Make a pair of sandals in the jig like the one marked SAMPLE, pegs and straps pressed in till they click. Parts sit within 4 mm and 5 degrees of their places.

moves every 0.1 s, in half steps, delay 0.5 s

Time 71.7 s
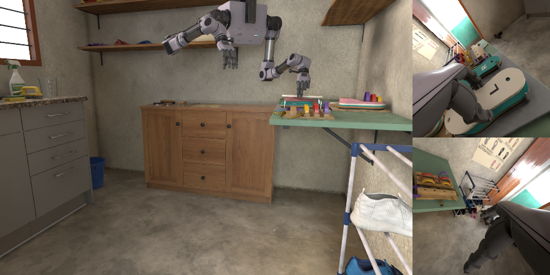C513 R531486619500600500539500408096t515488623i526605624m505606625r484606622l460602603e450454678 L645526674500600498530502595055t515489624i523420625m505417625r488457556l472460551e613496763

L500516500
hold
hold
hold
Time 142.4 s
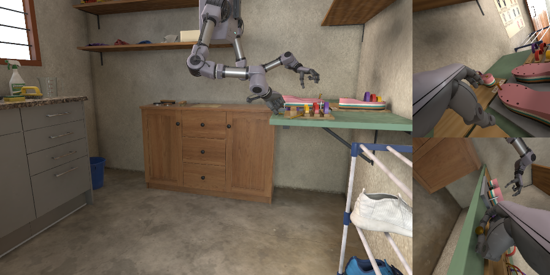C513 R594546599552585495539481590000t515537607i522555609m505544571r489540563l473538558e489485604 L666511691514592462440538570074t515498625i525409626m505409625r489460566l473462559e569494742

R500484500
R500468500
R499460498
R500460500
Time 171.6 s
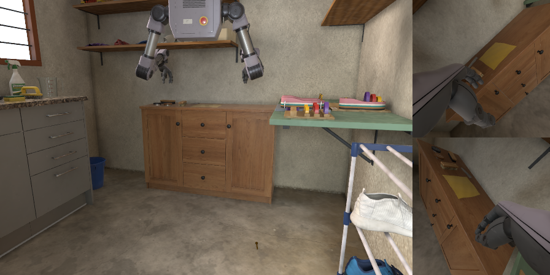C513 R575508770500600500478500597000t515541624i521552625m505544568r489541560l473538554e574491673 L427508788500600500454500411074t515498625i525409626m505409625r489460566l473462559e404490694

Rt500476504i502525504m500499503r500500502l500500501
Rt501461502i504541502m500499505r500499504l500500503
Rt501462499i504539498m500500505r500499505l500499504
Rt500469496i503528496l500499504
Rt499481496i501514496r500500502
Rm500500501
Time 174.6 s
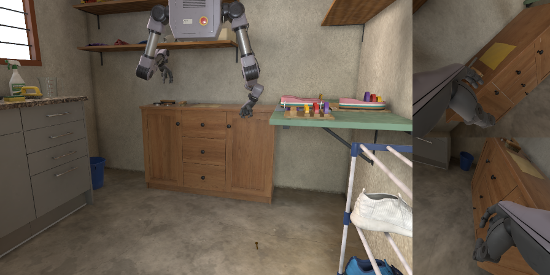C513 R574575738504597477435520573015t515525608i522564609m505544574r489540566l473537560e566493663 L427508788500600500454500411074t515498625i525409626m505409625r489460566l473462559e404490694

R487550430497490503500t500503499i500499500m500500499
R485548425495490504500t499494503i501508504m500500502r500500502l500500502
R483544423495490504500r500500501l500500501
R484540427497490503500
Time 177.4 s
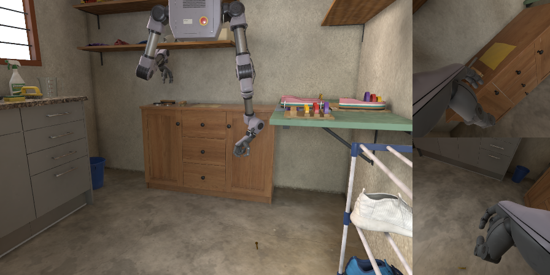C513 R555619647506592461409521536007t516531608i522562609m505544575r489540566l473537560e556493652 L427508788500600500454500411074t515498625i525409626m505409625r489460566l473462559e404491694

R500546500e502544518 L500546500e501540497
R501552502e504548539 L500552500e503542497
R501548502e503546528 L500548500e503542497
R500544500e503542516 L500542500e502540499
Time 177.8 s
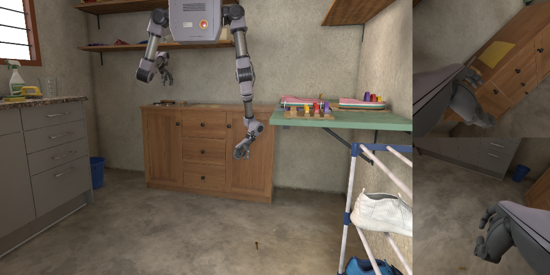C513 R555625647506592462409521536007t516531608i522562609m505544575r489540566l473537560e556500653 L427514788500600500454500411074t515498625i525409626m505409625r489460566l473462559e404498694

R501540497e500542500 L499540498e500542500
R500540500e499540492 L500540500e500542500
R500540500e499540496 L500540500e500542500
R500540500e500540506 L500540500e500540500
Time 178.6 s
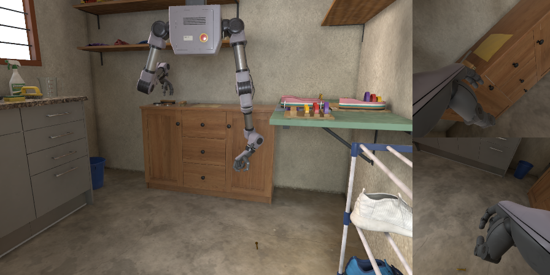C513 R555643647506592462409521536007t516531608i522562609m505544575r489540566l473537560e557517658 L427532788500600500454500411074t515498625i525409626m505409625r489460566l473462559e405514693

R501542502e500542500 L500544500e502542499
R500540500e500540500 L500540500e500540500
R500540500e499540496 L500540500e500540500
R500540500e499540492 L500538500e501542502
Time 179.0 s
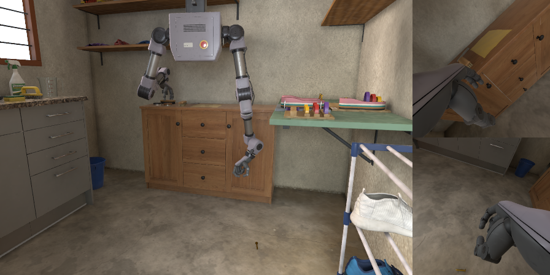C513 R555652647506592461409521536007t516531608i522562609m505544575r489540566l473537560e557526658 L427541788500600500454500411074t515498625i525409626m505409625r489460566l473462559e405523693

R500544500e500542506 L500542500e502542499
R499542498e501542502 L500542500e500542500
R501540502e498540494 L500540500e500542500
R500542500e501542508 L500542500e500542500
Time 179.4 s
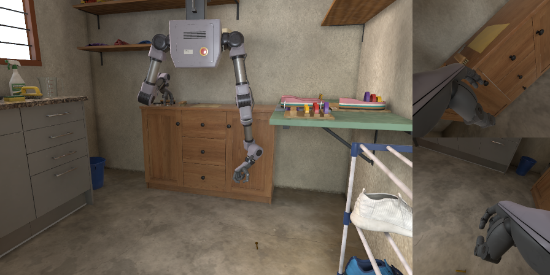C513 R555663647506592461409521536007t516531608i522562609m505544575r489540566l473537560e557537658 L427551788500600500454500411074t515498625i525409626m505409625r489460566l473462559e405534693

R499542498e501540508 L500542500e502540499
R501540502e500540494 L501542502e500542500
R500538500e497538486 L500536500e498540501
R499540498e499540498 L499540498e500540500
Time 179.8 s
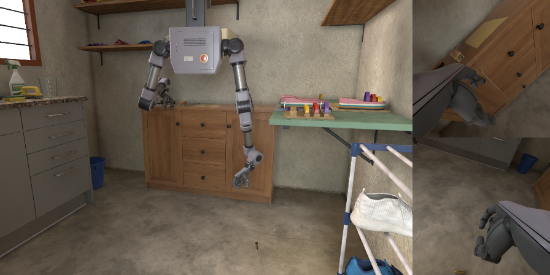C513 R555672647506592461409521536007t516531608i522562609m505544575r489540566l473537560e557546658 L427561789500600500454500411074t515498625i525409626m505409625r489460566l473462559e405543693

R499540498e499540498 L500540500e500540500
R501542502e500542500 L500542500e500542500
R502542499e501542502 L500542500e500542500
R500542500e501542502 L500542500e500542500
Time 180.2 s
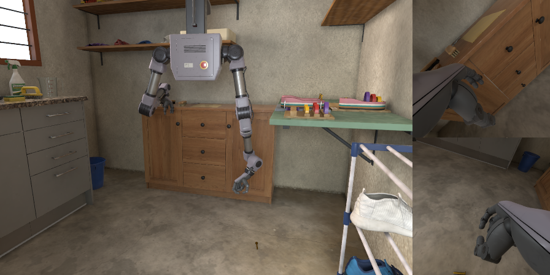C513 R555680647506592462409521536007t516531608i522562609m505544575r489540566l473537560e557553659 L427569789500600500454500411074t515498625i525409626m505409625r489460566l473462559e405550693

R500542500e499542496 L500542500e500542500
R500542500e501542502 L500540500e500542500
R500542500e500542506 L500542500e502542499
R501538502e498538494 L500540500e500540500
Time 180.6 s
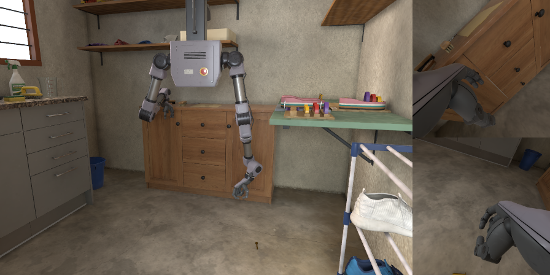C513 R555689647506592461409521536007t516531608i522562609m505544575r489540566l473537560e557562658 L427577788500600500454500411074t515498625i525409626m505409625r489460566l473462559e405559693

R500538500e499538492 L500540500e500540500
R499540498e500540500 L500540500e500540500
R499540498e500540500 L500538500e500540500
R501542502e500542500 L500542500e500542500
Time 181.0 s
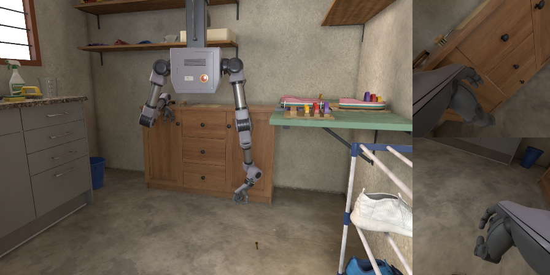C513 R555698646506592461409521536007t516531608i522562609m505544575r489540566l473537560e557571658 L427587788500600500454500411074t515498625i525409626m505409625r489460566l473462559e405568693

R500540500e499540492 L500538500e500540500
R500534500e496536474 L500534500e499540503
R499528498e495532460 L500528500e496538506
R499522498e498524475 L499522498e497528503
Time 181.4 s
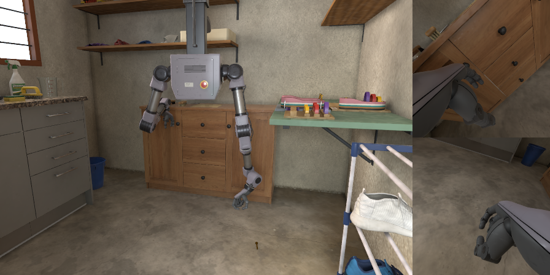C513 R555707646506592461409521536007t516531608i522562609m505544575r489540566l473537560e557580658 L427595788500600500454500411074t515498625i525409626m505409625r489460566l473462559e405577693

R500516500e500516494 L500516500e500518500
R501510502e501508502 L501510502e502508499
R501504504
hold
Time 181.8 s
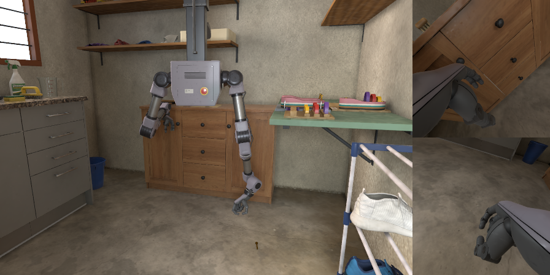C513 R555716647506592461409521536007t516531608i522562609m505544575r489540566l473537560e556590653 L427605789500600500454500411074t515498625i525409626m505409625r489460566l473462559e404588694

hold
hold
R500506500e499506503 L500508500
R500520500e501518502 L500520500e500518500
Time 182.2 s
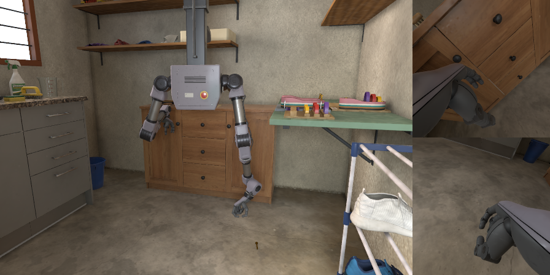C513 R555719646506592461409521536007t516531608i522562609m505544575r489540566l473537560e556593652 L427607788500600500454500411074t515498625i525409626m505409625r489460566l473462559e404591694

R500534500e500534500 L500534500e500534500
R500546500e501546515 L500546500e501542497
R500556500e506552551 L500554500e504544494
R501550502e504548532 L500548500e501542497
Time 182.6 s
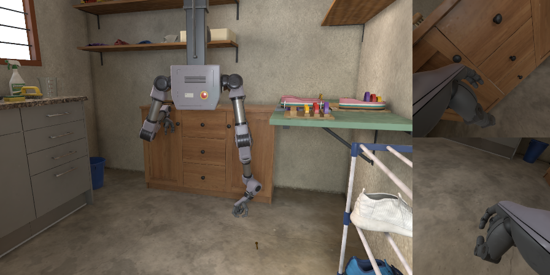C513 R555719647506592461409521536007t516531608i522562609m505544575r489540566l473537560e556593652 L427608788500600500454500411074t515498625i525409626m505409625r489460566l473462559e404591694

R501544504e502544512 L501544502e501542497
R499540496e499540498 L500540500e500540500
R499540496e499540498 L499542498e500540500
R499540498e499540498 L499540498e500540500
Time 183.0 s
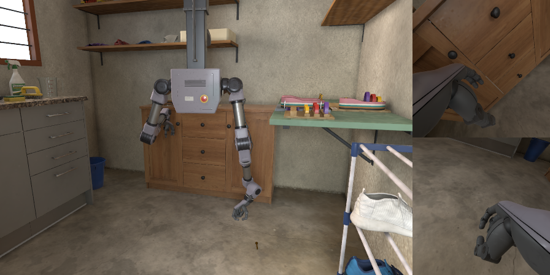C513 R555726646506592461409521536007t516531608i522562609m505544575r489540566l473537560e557599654 L427615788500600500454500411074t515498625i525409626m505409625r489460566l473462559e404597694

R501540502e499540496 L500538500e500540500
R501538502e497540486 L501538502e498542501
R500530500e496534463 L500530500e497540503
R499518498e495522460 L499518498e496528506
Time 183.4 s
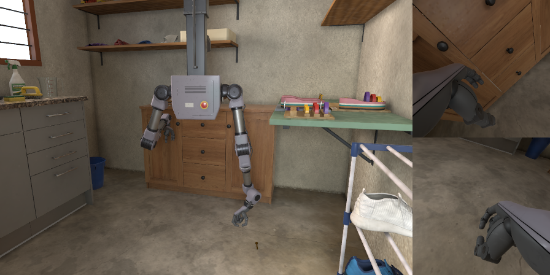C513 R555736647506592462409521536007t516531608i522562609m505544575r489540566l473537560e557609659 L427625789500600500454500411074t515498625i525409626m505409625r489460566l473462559e405606693

L499506498
hold
R501500504
hold
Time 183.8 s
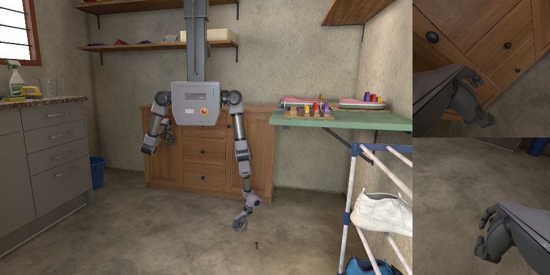C513 R555746647506592461409521536007t516531608i522562609m505544575r489540566l473537560e557620655 L427634789500600500454500411074t515498625i525409626m505409625r489460566l473462559e404617693

hold
B499496500
B497484499
B494468498
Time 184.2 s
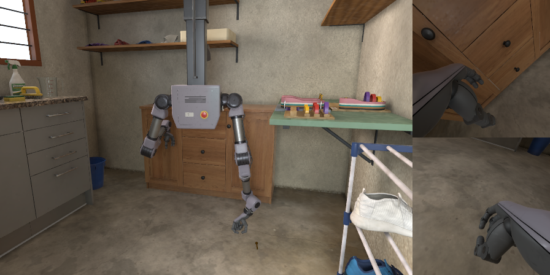C513 R555747646506592461409521536007t516531608i522562609m505544575r489540566l473537560e556621652 L427636788500600500454500411074t515498625i525409626m505409625r489460566l473462559e404619694

B491456497
B490451497
B491455498
B494467499
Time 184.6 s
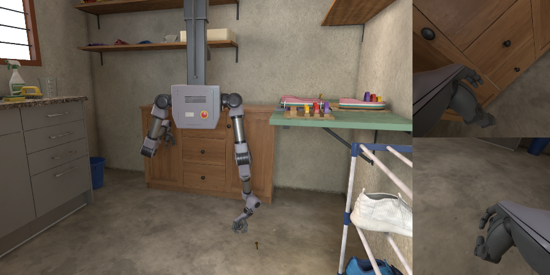C513 R555747647505592461409521536007t516531608i522562609m505544575r489540566l473537560e557621652 L427636788500600500454500411074t515498625i525409626m505409625r489460566l473462559e405619694

B497484499
hold
hold
R492502501500498500500
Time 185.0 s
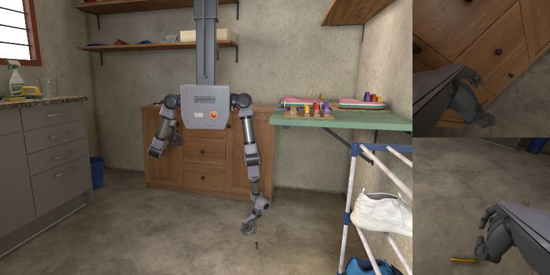C513 R573747640506592461409521537007t516531608i522562609m505544575r489540566l473537560e573621646 L445636783500600500454500411074t515498625i525409626m505409625r489460566l473462559e421619689

hold
hold
hold
hold
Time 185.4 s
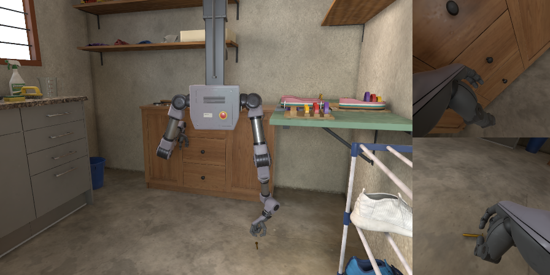C513 R581747638505592462410520537007t516531608i522562609m505544575r489540566l473537560e582621643 L454636781500600500453500412074t515498625i525409626m505409625r489460566l473462559e430619686

hold
hold
hold
R504506499e500506500 L502508499e500506500
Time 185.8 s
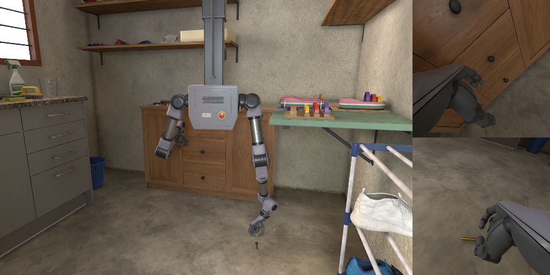C513 R581747637506592461409521537007t516531608i522562609m505544575r489540566l473537560e582621643 L454636780500600500453500412074t515498625i525409626m505409625r489460566l473462559e430619686

R500520500e500522500 L500522500e500522500
R498538501e500536506 L498536501e502536499
R498548501e502546518 L500546500e502544499
R501548502e504546524 L500546500e501542497
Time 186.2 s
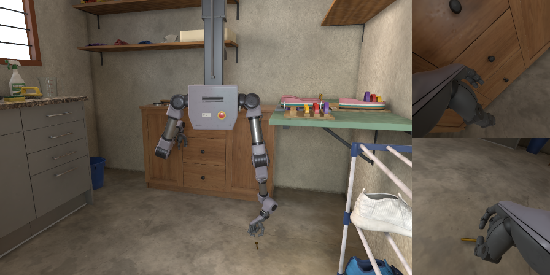C513 R580747637505592462409521537007t516531608i522562609m505544575r489540566l473537560e582621643 L453636781500600500453500412074t515498625i525409626m505409625r489460566l473462559e430619686

R503544501e501542510 L502542499e500540500
R502530499e496534468 L502530499e497538503
Re496516468
hold
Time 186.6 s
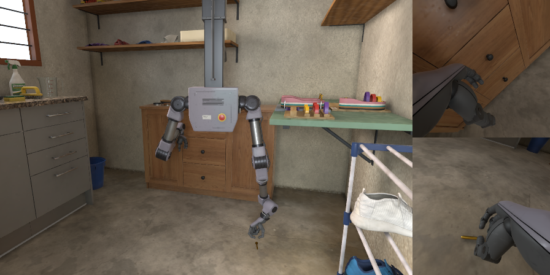C513 R580752637505592462409521537007t516531608i522562609m505544575r489540566l473537560e582625644 L454641781500600500453500412074t515498625i525409626m505409625r489460566l473462559e430623686

L498500501
R500502506
hold
hold
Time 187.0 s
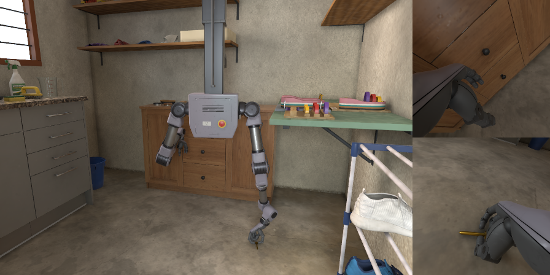C513 R581761638505592461409521537007t516531608i522562609m505544575r489540566l473537560e582635643 L454650781500600500453500412074t515498625i525409626m505409625r489460566l473462559e430633686

R499504496e499506496 L499506498
R499510496e499510496 L499512498
R500510500e499510498 L500510500
hold
